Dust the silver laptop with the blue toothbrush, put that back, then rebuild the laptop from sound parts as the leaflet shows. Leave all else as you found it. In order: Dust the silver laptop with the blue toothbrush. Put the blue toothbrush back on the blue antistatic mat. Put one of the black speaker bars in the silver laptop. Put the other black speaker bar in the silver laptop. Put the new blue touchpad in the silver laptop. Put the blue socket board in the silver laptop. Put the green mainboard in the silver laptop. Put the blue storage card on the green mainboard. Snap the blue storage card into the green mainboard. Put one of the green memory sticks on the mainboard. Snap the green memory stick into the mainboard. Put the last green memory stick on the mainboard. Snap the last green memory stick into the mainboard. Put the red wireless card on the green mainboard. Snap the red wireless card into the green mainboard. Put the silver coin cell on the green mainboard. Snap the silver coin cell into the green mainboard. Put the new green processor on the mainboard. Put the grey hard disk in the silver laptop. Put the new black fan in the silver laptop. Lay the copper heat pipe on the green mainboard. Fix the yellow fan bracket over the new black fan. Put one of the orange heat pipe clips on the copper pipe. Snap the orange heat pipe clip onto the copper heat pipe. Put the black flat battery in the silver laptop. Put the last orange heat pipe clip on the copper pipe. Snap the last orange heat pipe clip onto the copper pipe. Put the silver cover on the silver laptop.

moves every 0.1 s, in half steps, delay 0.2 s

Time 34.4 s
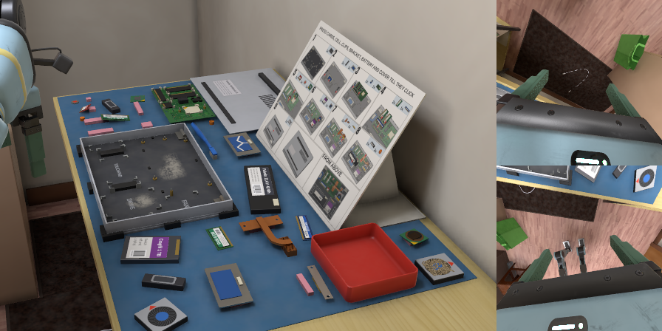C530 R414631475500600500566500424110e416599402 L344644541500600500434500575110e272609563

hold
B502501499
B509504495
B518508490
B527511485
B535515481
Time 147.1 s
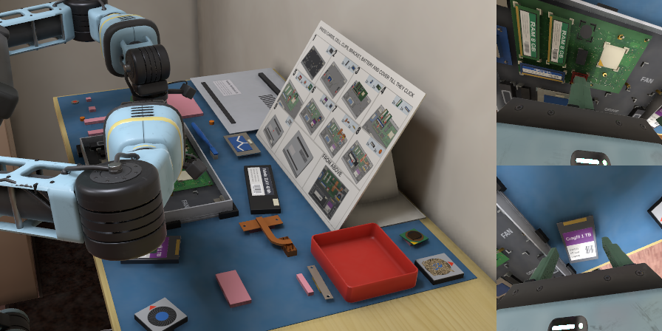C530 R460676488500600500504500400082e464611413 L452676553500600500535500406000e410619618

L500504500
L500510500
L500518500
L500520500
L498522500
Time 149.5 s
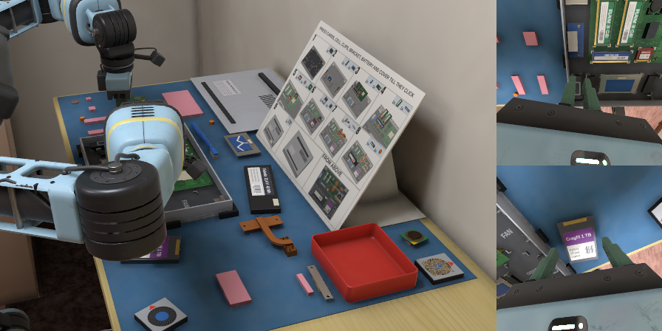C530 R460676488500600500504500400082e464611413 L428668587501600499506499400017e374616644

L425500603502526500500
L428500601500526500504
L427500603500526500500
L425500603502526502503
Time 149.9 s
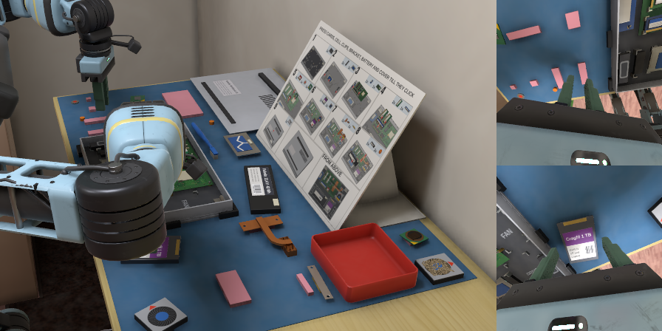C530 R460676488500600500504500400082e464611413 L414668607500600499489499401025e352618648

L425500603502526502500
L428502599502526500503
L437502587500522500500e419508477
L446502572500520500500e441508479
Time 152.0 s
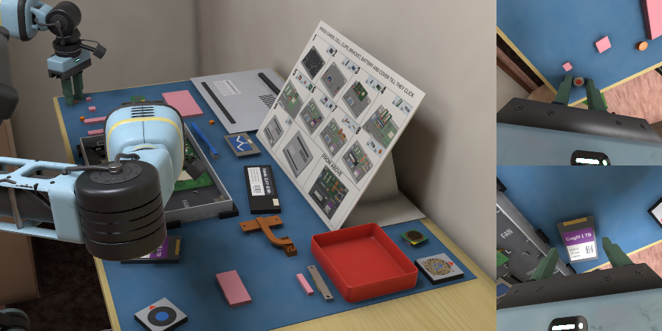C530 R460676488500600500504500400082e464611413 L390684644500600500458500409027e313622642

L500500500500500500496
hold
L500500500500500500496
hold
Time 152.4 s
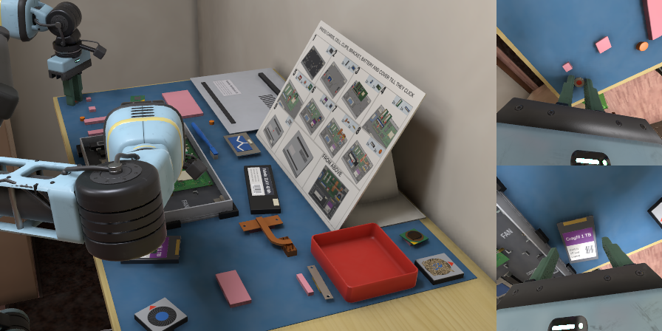C530 R460676488500600500504500400082e464611413 L390684644500600500458500409020e313622642

L500498500
L500488500
L500472500500500500496
L502448500
L505432497
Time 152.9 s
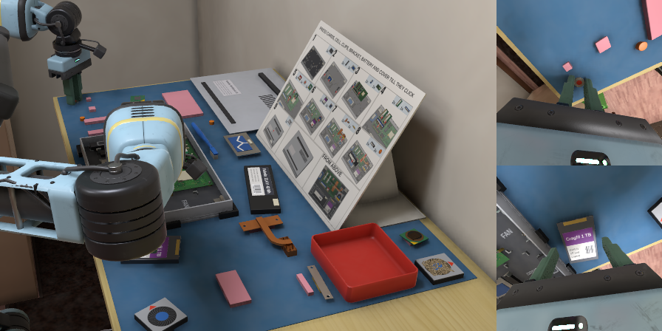C530 R460676488500600500504500400082e464611413 L390682644500600500458500409018e312622642

L515440487500504500500
L529460471500508500500
L549480451500514500500
L570494431500520500500
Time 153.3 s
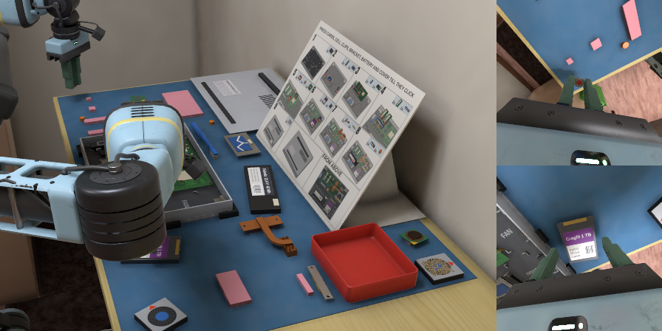C530 R460676488500600500504500400082e464611413 L391671643500600500457500410018e314621642

L582500419500522500500
L590500411500524500500
L593500407500526500500
L593502407498526500500e628484504
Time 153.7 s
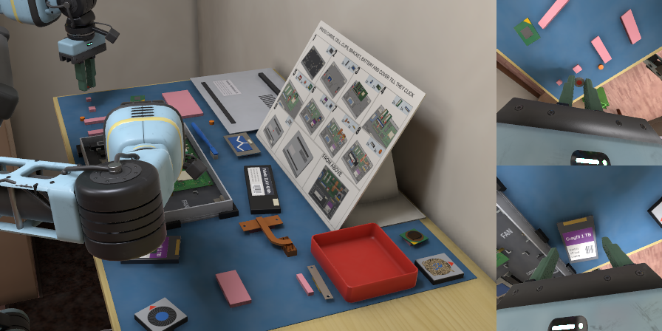C530 R460676488500600500504500400082e464611413 L407668627500600500444500417018e336620648

L593500407498526500500e626478494
L593498407500526498500e631484480
L591502407500526498500e629494470
L593502407500526500500e625490459
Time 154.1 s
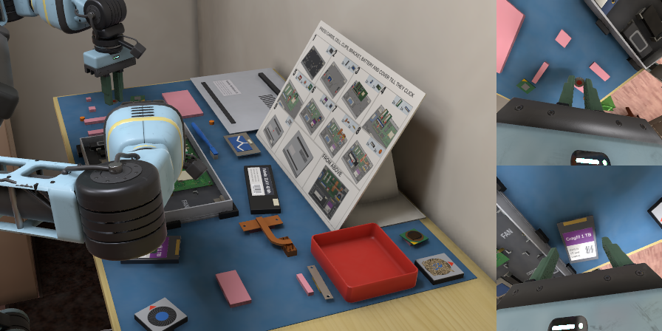C530 R460676488500600500504500400082e464611413 L424668609500600500431500428018e357618648

L593498409498526500500
L593498407498526498500
L591504407500526498500
L591500409500524498500
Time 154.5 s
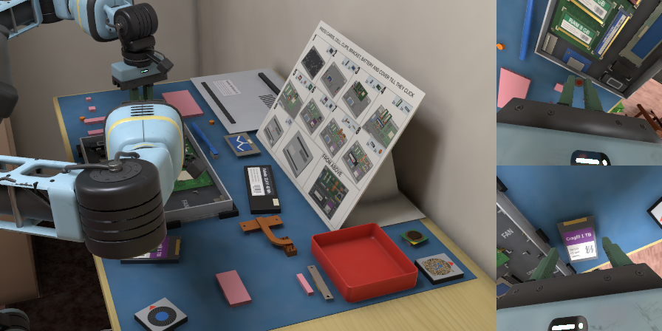C530 R460676488500600500504500400082e464611413 L446668586499600500417499445018e390616635

L582500419500522500500
L569502433500520500500
L551510451500514498500
L533518470500508498500
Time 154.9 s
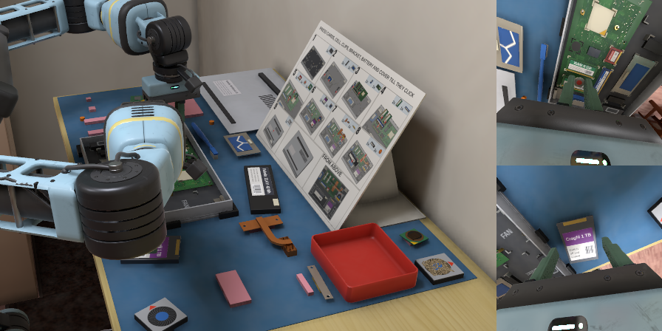C530 R460676488500600500504500400082e464610413 L464668567499600500408499460018e409617619

L517526489500504498500
L504528499e502508498
L500520502e500502502
hold
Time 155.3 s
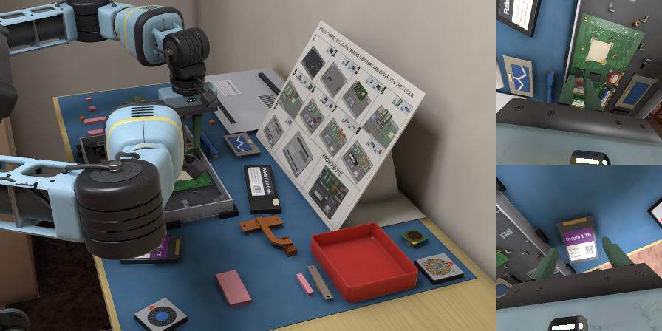C530 R460676488500600500504500400082e464611413 L470672561500600500406500466018e413619614

hold
hold
L500512500498500502500
L500522498
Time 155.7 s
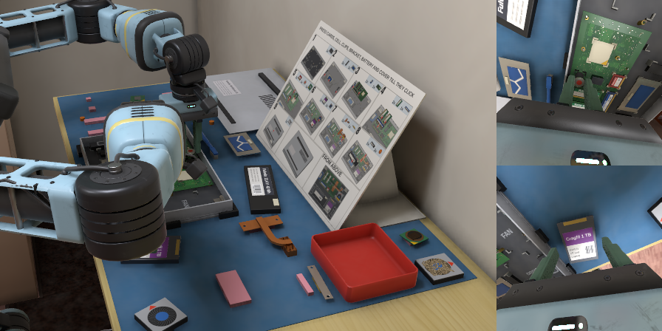C530 R460676488500600500504500400082e464611413 L470674562500600500406500465018e413619614

L500524498
L500516498
L500508500
hold
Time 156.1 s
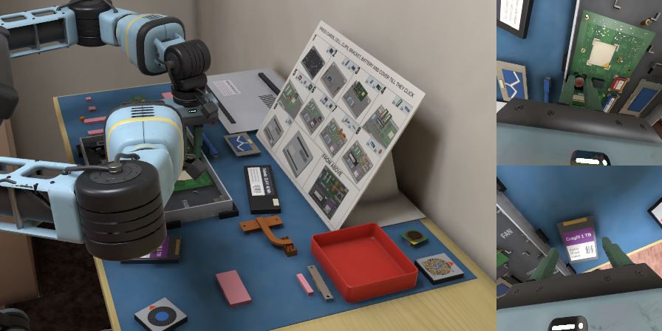C530 R460676488500600500504500400082e464611413 L470678561499600499406499466018e413621614

hold
L498500500500500500510
L498500500500500500505
hold
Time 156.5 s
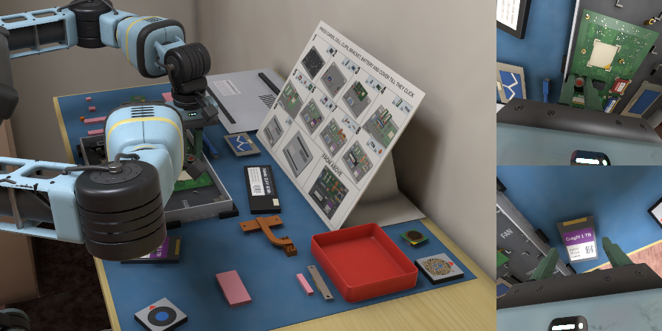C530 R460676488500600500504500400082e464611413 L470679561499600499406499465024e413621614

hold
hold
L500492502
L500484502500500500476
hold
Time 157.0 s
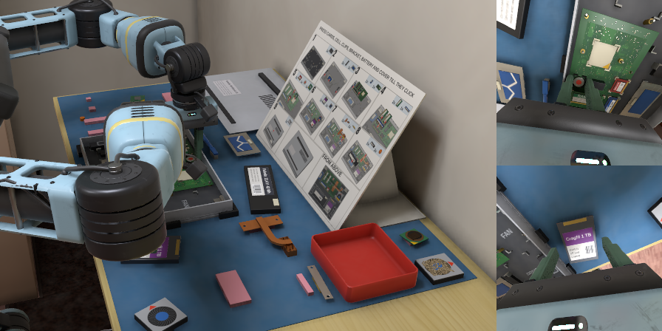C530 R460676488500600500504500400082e464611413 L469678561499600499406499465023e413621615

L500496500
hold
hold
L500508500
L500516500
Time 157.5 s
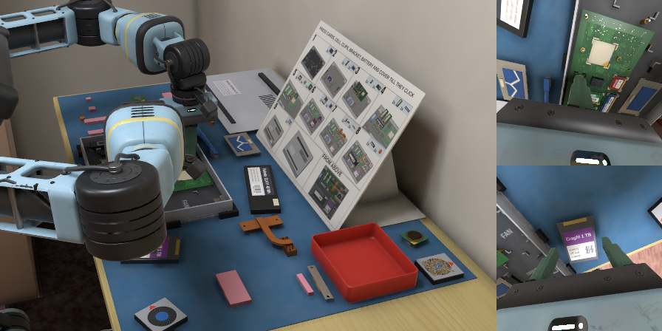C530 R460676488500600500504500400082e464611413 L469676562499600499406499466000e413620615

L500520500
L500520500
L500526500
L500530500
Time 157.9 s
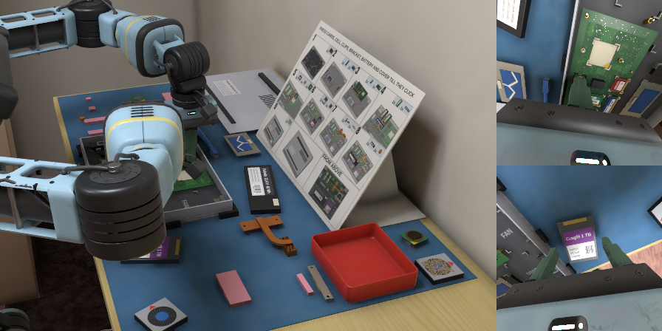C530 R460676488500600500504500400082e464611413 L469678562500600499406500465000e413621615

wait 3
L500516500
L500500500500500502510
L500472502500500502506
L497444505500498500500
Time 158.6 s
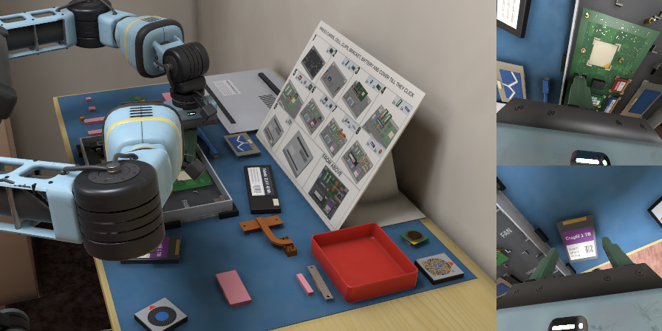C530 R459676488500600500504500400082e464611413 L469678562500600499406500465000e413621615

L490444518500492500505
L480466535500484500507
L473486562500474500500
L463496580500466500505
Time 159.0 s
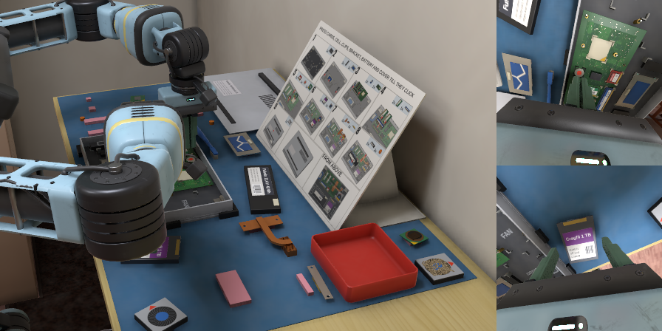C530 R460676488500600500504500400082e464611413 L468669564499600499408499462008e410617618

L454500593500460500500e434496564
L451500598500456500505e425498564
L450500600500454500500e423496557
L450500600500456502505
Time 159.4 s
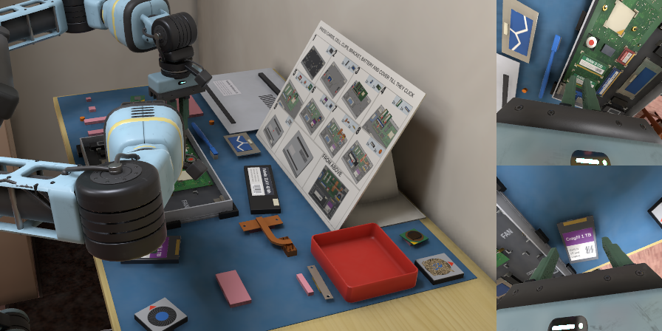C530 R460676488500600500504500400082e464611413 L460668582500600499421500439018e397616631

L451500598500456502500
L450504600502456502505
L452500600502456500500
L451500598500458500505
